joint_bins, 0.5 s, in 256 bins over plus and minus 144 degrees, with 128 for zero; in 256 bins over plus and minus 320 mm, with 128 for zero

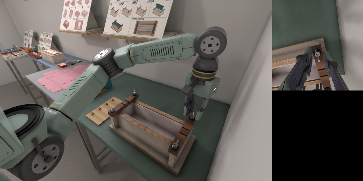R joints -15 108 75 93 71 104 113, 644 -282 148, 0 0 -100, -25 -97 0, 26. Torso joints 618. Base. Camera 252 -349 478, 64 55 -54, 62 -78 -5

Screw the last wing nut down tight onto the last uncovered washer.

120 128 123 133 125 130 131 98 128 128 128 128
